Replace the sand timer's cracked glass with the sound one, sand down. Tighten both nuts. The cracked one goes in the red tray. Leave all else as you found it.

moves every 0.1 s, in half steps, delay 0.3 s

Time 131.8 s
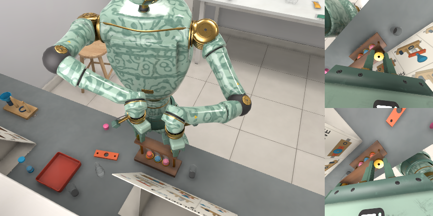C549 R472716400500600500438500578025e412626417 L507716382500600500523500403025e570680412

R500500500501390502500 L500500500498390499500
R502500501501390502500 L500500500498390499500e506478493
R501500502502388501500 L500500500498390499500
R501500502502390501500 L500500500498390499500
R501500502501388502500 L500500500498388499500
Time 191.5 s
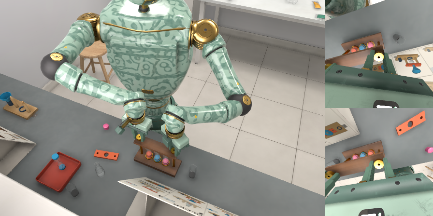C549 R471716399500600500422500563025e409631417 L507716382500600500543500410025e570681412

hold
hold
R498504499500500500521 L500504500500502500521
hold
L498504499498500499500
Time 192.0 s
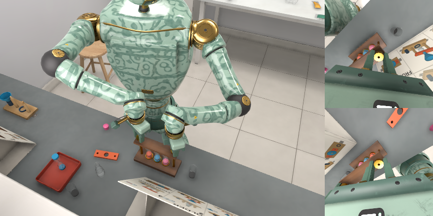C549 R471716399500600500436500577025e409630417 L507716382500600500525500403025e570681412

R500498500
R499498502500494500500 L499498502500492500500
R502496501500456500500 L499496502500456500500
R502496501500414500500 L499496502500416500500
R499496502500396500500 L499496502498396499500
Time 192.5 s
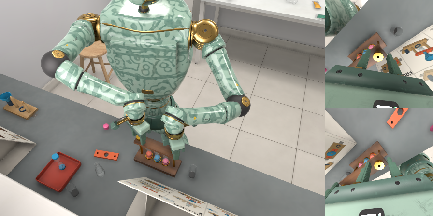C549 R471717399500600500436500577046e409630417 L507716382500600500525500403046e570681412

R499500502501392502500 L500496500498392501500
R499500502501392502500 L500498500499392502500
R501500502500392500500 L500500500499392502500e505482495
R499500502500392500500 L499500502500392500500
R499500502500392500500 L499498502500392500500
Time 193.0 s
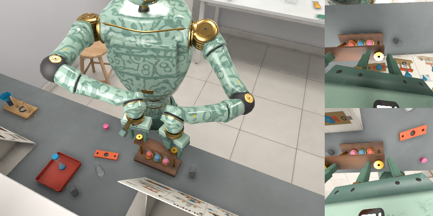C549 R471716399500600500400500506046e406638417 L507716382500600500587500452046e573673409

R500500500502392501500 L501498502498392499500
R502500501501390502500 L500500500498392501500
R501500502499390502500 L500500500499392502500e504484495
R501500502500392500500 L502498501500392500500
R500500500500394500500 L499498502500392500500
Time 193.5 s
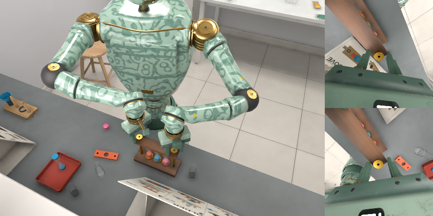C549 R471716399500600500440501420046e404646417 L507716382500600500588500547046e574668408

R500500500500392500500 L499498502498392501500
R499500502500390500500 L499500502498390501500
R499498502500392500500e498534506 L499500502500392500500
R499498502500392500500 L500498500500392500500
R501500502500392500500 L500498500499394502500e501486498
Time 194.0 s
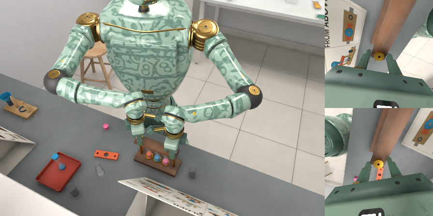C549 R471716399500600500545500411046e403654418 L507716382500600499498501600046e575662406

R501500502499392502500 L502498501499392502500
R502500501499392502500 L501500502499390502500
R500500500500392500500 L499500502500390500500
R499500502500398500496 L500498500500398500496
R499500502500428500500 L500498500498430499500
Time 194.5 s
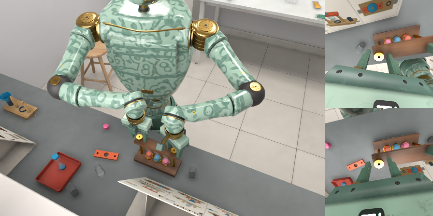C549 R471716399500600500598500479046e403661420 L507716382500600500421500561046e576657405

R500498500500462500460 L499498502498464499460
R500500500500486500460 L499498502500486500460
R500500500500496500490 L500498500500496500490
R499500502500500500490 L499498502499500502490
R499500502500502500490 L499498502499502502490
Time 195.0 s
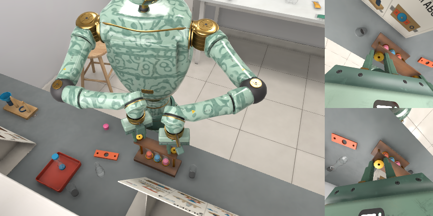C549 R471716399500600500590500543026e403665421 L507716382500600500400500501026e575654405

hold
L500498500500500500500
hold
hold
hold
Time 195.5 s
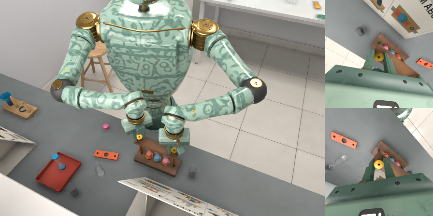C549 R471716399500600500590500543026e403665421 L507716382500600500400500500026e575654405

hold
R499500502500548500500e501494498 L499498502500548500500
R500500500500598500500 L499498502502598501500
R500500500500618500500 L501498502502618499500e501526504
R500500500498620499500 L501498502502620499500
R500500500498620499500 L500498500502620499500
R500500500500620500500 L500498500501620498500
R500500500500620500500e501474496 L500498500500620500500
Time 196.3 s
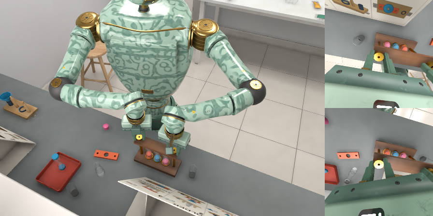C549 R471716399500600500594500467026e403660419 L507716382500600500429500570026e575659406

R498500501498620499500 L502498501502620501500
R498500499498620499500 L502498501501620498500
R498500499500620500500 L502498501501620498500e496526505
R498500499499620502500 L502498501501620498500
R498500501499620502500 L500498500501620498500
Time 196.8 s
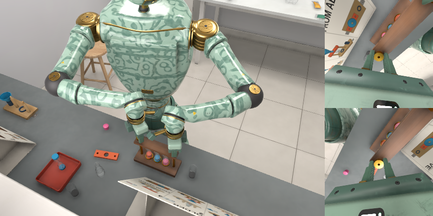C549 R471716399501600500524500403026e403652418 L507716382499600500520500598026e575664407

R498500501498618499500 L500498500501618498500
R498500499498618499500 L500498500501618498500
R498500499498618501500 L502500501501620498500e492528508
R498500499499620502500 L502500501501620498500
R498500499498620499500e508470500 L499500502501620498500
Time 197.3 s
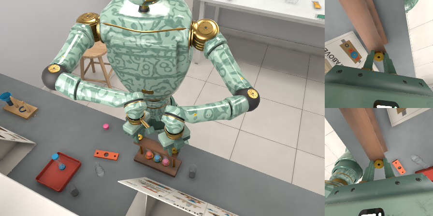C549 R471716399501600500424501435026e404643417 L507716382499600500596501526026e574670409

R498500499498620499500 L499498502501620498500
R498500499498620501500 L499500502501620498500e487528509
R498500499498614499500 L500500500501614498500
R498500499498578499500 L498500501501580498500
R498498499500540500520 L498498501501540498520
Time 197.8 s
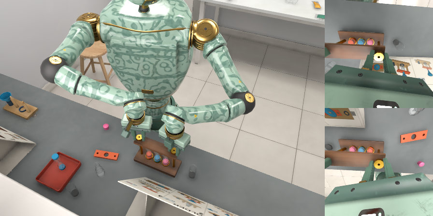C549 R471716399500600500407500537026e408634417 L507716382499600500568500426026e572678411

L498500501500514500500
R498498499498504499500 L500500500
hold
R501500502500492500500 L499498502500492500500
R501500502499450502500 L499498502498452499500
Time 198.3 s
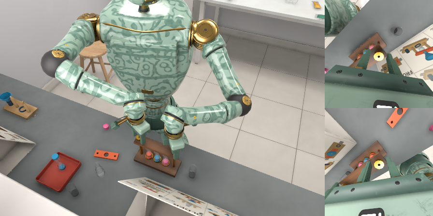C549 R471716399500600501437500577046e409630417 L507716382500600500524500403046e570680412

R501500502499406502500 L500500500498406499500e508482494
R499498502502384501500 L500498500500384500500
R500500500502380501500 L501500502499380502500
R500500500502380501500 L502498501498380501500
R501500502499382502500 L500498500498382501500e506478493
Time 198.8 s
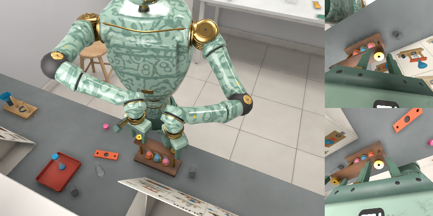C549 R471716399500600500405500531046e407635417 L507716382500600500572500431046e571676410

R499500502499380502500 L499498502500380500500
R499500502502380501500 L499500502500380500500
R500500500502380501500 L500498500499380502500
R502500501500380500500 L500498500498380501500
R501498502500382500500 L501498502498382499500e504482495
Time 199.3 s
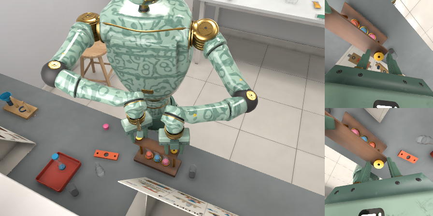C549 R471716399500600500422500438046e404644417 L507716382500600500597500522046e574669408

R499498502500382500500 L501498502500382500500
R499500502500382500500 L499500502499382502500
R499500502499380502500e498538506 L500500500499380502500
R501500502499380502500 L500498500499382502500
R502500501500382500500 L500498500500382500500
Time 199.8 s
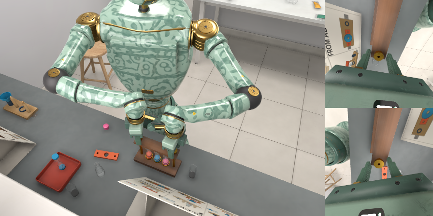C549 R471716399501600500520500402046e403652418 L507716382500600500524500597046e575663407

R500500500502382501500 L499498502500380500500
R499500502500382500500 L499498502498380499500
R501498502500380500500 L501498502498380501500e501484496
R499500502500386500496 L499500502499388502496
R500500500500420500500 L500500500499422502500
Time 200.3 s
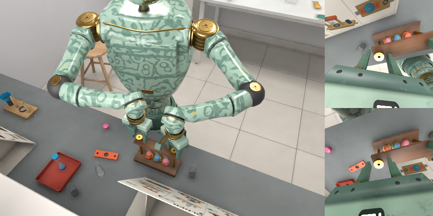C549 R471716399500600500596500473046e403661420 L507716382500600500425500566046e575657405

R500498500500460500460 L500498500500460500460
R501498502500486500460 L499498502500486500460
R501498502500498500490 L501498502500496500490
R501498502500500500490 L501498502500500500490
R499500502500500500490 L500498500500500500490
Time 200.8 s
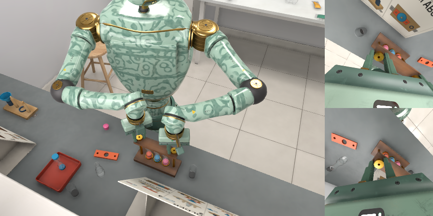C549 R471716399500600500590500543025e403665420 L507716382500600500400500501025e575654405

hold
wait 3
R501500502500550500500 L501498502500550500500
R499500502500598500500e499480496 L501498502500598500500
R499500502500618500500 L500498500502618499500
R499500502498618499500 L500498500502618499500
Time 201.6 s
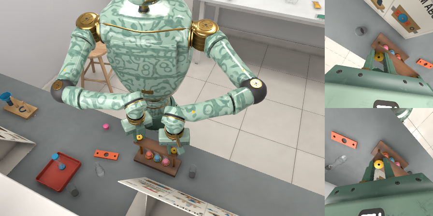C549 R471716399500600500595500531025e403664420 L507716382500600500401500513025e576655405

R499500502498620499500 L500498500501620498500
R499500502500620500500 L501498502501620498500e498526506
R499500502500620500500 L501498502502620499500
R499500502500620500500 L502498501502620499500
R499500502500620500500e501474496 L502498501501620498500
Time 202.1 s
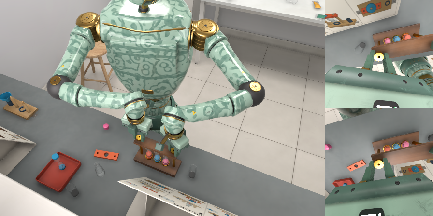C549 R471716399500600500571500430025e403656419 L507716382500600500466500594025e575661406

R500500500500620500500 L502498501501620498500
R498500499498618499500 L500498500501618498500
R498500499498618499500 L500498500501618498500
R498500499498618499500 L500498500502618499500e494528507
R498500499498620501500 L502498501502620499500
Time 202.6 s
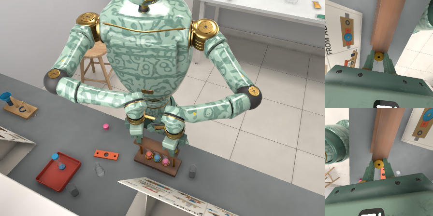C549 R471716399500600500480500402025e403648417 L507716382500600500560500580025e575666408

R498500499498620501500 L502500501501620498500
R498500499498620501500 L500498500501620498500
R498500499498620499500 L499498502501620498500
R498500499498620499500 L499498502501620498500e489528509
R498500499498618499500 L499500502501620498500
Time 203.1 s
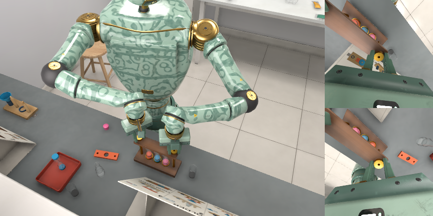C549 R472716399500600500404500473025e406639417 L507716382499600500599501483025e573673409

R498500499498614499500e512472501 L500500500501614498500
R498498499498578501500 L500500500500578500500
R498498499498540501521 L500500500500540500521
R498498499500514500500
R500498500500504500500
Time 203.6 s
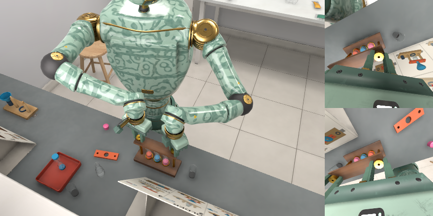C549 R471716399500600500432500573025e409631417 L507716382500600500530500405025e571679412

L499498502500500500500
R500500500498490499500 L499498502500492500500
R499500502500450500500 L499498502500452500500
R499500502502406501500 L499500502500406500500
R502498501502384501500 L500500500498384499500e508478492
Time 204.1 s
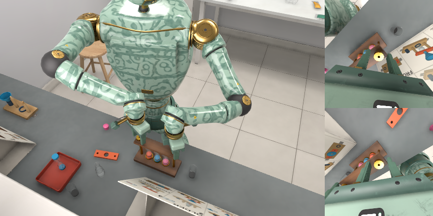C549 R471716399500600500436500577046e409631417 L507716382500600500524500403046e570680412

R502498501500380500500 L500500500498380499500
R499500502500380500500 L499498502498380501500
R499500502499380502500 L502498501498380501500
R499500502499380502500 L502498501499380502500
R501500502502380501500 L500498500499380502500e504480493
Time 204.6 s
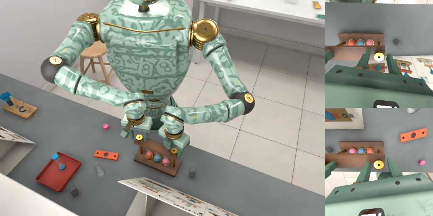C549 R471716399500600500400500499046e405639417 L507716382500600500591500458046e573673409

R501500502502382501500 L499498502500380500500
R500500500500382500500 L499500502500382500500
R500498500500382500500 L500498500498382499500
R499498502499380502500 L500498500498380501500
R499500502499380502500 L499498502499380502500e505482497
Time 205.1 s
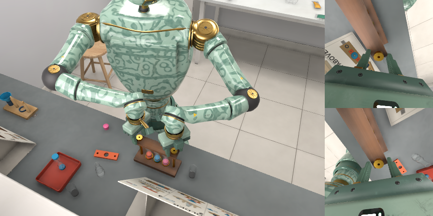C549 R471716399500600500455500411046e403648417 L507716382500600500579500562046e574667407

R501500502500380500500 L501500502499380502500
R501500502502380501500 L502500501500380500500
R499500502500380500500e500536506 L500498500500380500500
R500500500500380500500 L499498502499380502500
R500500500500380500500 L499498502498382501500
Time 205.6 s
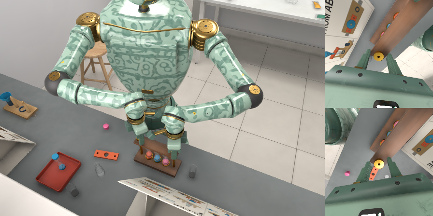C549 R471716399500600500560500420046e403656418 L507716382500600500481500598046e575661406

R502498501500380500500 L499498502498382499500
R501500502500388500496 L500498500500388500496
R499500502500424500500 L500498500499422502500
R500498500500462500460 L501500502499460502460
R499498502500486500460 L501500502500486500460
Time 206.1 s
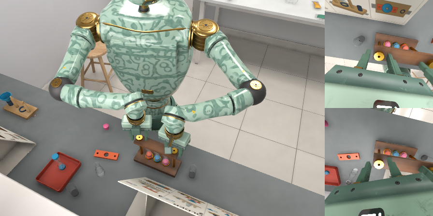C549 R471716399500600500599500517046e403664420 L507716382500600500404501528044e575655405

R501500502500496500490 L501500502500496500490
R501500502500500500490 L499500502500500500490
R501500502500500500490 L500500500500500500490
hold
hold
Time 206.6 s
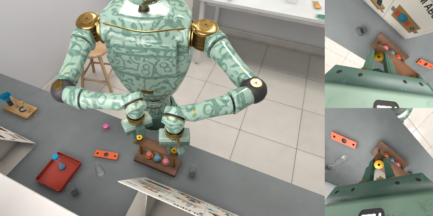C549 R471716399500600500590500543026e403665421 L507716382500600499400500500026e575654405

hold
hold
R499500502500550500500e498494499 L501500502500550500500e499516502
R499500502498600499500 L501500502502598499500
R499500502498618499500 L499500502502618499500
R500500500500620500500 L500500500501620498500
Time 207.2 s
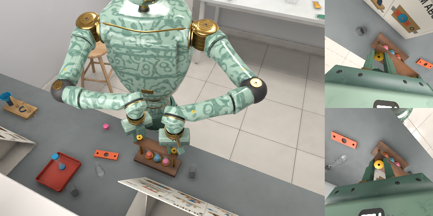C549 R471716399500600500595500531026e403665420 L507716382500600500401500513026e576655405

R499500502500620500500 L500500500501620498500
R499500502500620500500e500474494 L499500502501620498500
R499500502500620500500 L501500502501622498500
R498500501500620500500 L501500502501620498500e496528507
R498500501500620500500 L499500502502618499500
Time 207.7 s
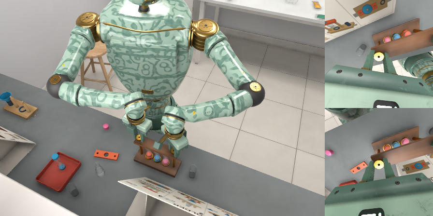C549 R471717399500600500571500430026e403657419 L507716382500600500466500594026e575660406

R498500501498620499500 L500500500502620499500
R498500501498620499500 L500500500501620498500
R498500501498620499500 L500500500501620498500
R498500501499620502500e505472497 L499500502502620499500
R498500501499620502500 L499500502502620499500
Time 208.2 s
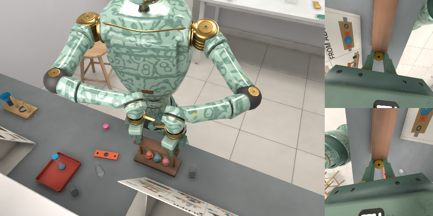C549 R471717399501600500460500409026e403648417 L507716382500600500576500565026e575666408

R498500501500620500500 L499500502501620498500e492530508
R498498501498620499500 L499500502501620498500
R498498501498620501500 L499500502501620498500
R498498501500620500500 L499500502501620498500
R498498499498618499500 L499500502501620498500e487528509
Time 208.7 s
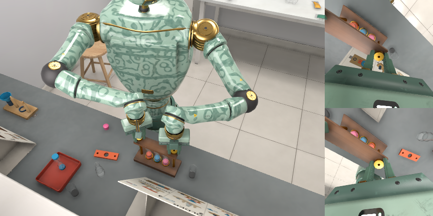C549 R471717399501600500400501495026e405640417 L507716382499600500592500462026e573673410

R500498500498614499500 L500500500501614498500
R500498500498578499500 L500500500501578498500
R500498500498542499520 L500500500501540498520
L500500500501516498500
R500498500500504500500 L499498502500504500500
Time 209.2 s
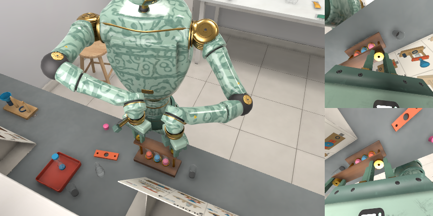C549 R471717399500600500431500573026e409631417 L507716382500600500531500405026e571679412

L499498502
R499500502500492500500 L499498502500492500500
R499500502500450500500 L499500502500452500500
R499500502500406500500 L500500500498406499500e508484494
R502500501500384500500 L502498501498384499500
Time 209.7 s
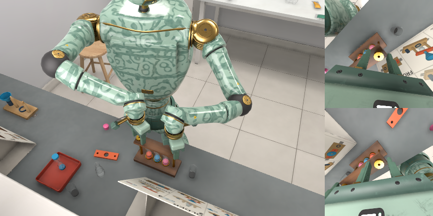C549 R471717399500600500435500576046e409631417 L507716382500600500526500403046e570679411

R500500500499380502500 L500498500498380501500
R499498502501380502500 L500498500498380501500
R501500502502382501500 L499500502499382502500e508478494
R499500502502382501500 L501498502499380502500
R500500500500382500500 L500498500500380500500
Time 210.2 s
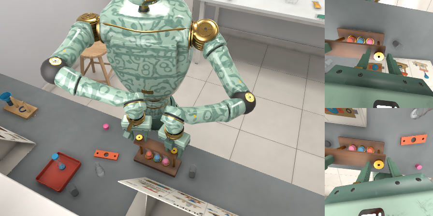C549 R471716399500600500401500487046e406639417 L507716382500600500595500468046e573673409

R499500502500380500500 L500498500500380500500
R501500502500380500500 L500500500498382499500e504482495
R501498502499380502500 L502498501498380499500
R500498500499380502500 L499498502499380502500
R500500500500382500500 L499498502499382502500
